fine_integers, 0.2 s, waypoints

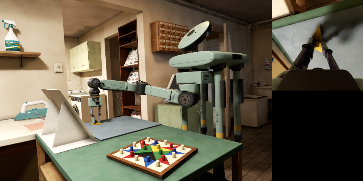R 720 -373 37, 1 0 -100, -98 20 -1, 24. Base. Camera 1194 773 294, -58 -81 -6, -81 58 -5
72014,-37306,3657,-19836,24316,-87,2377,0,0,0

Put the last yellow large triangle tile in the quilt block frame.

72019,-37304,3636,-19832,24314,-86,0,17,-17,0
